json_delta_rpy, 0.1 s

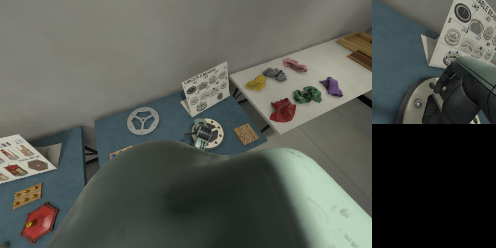R 387 -282 845, 0 -1 -100, 86 -51 0, 15, tips 22 32 129, 23 78 131, 8 53 83, -14 49 73. Base. Camera 86 -30 1678, 41 -22 -89, -47 -88 0

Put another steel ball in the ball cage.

{"arm": {"position": {"x": -8.2, "y": -20.7, "z": -0.6}, "rotation": {"roll": -0.1, "pitch": -0.1, "yaw": -1.4}, "grip": 0.12, "thumb": {"thumb_x": 0.0, "thumb_y": 1.3, "thumb_z": 0.0}, "middle": {"middle_x": 0.0, "middle_y": -0.6, "middle_z": 1.5}, "ring": {"ring_x": -0.7, "ring_y": -0.3, "ring_z": 2.4}}}
